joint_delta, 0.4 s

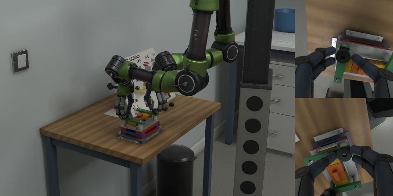R joints -50 -16 111 -37 -89 -101, 317 -39 113, -3 2 -100, -86 51 4, 27, tips 0 -23 144, 12 20 145, -12 23 147. L joints -17 -1 97 38 -93 97, 428 50 114, 0 3 -100, -22 -98 -3, 31, tips 0 24 144, 12 -24 146, -12 -24 146. Torso joints 822. Base. Camera -142 1820 848, 24 -91 -34, -97 -26 0

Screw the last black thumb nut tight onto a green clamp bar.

R501500528500478482503t500498501i500502501m500502500 L500500530501476518504t500502500i500498500m500499500 B500500500
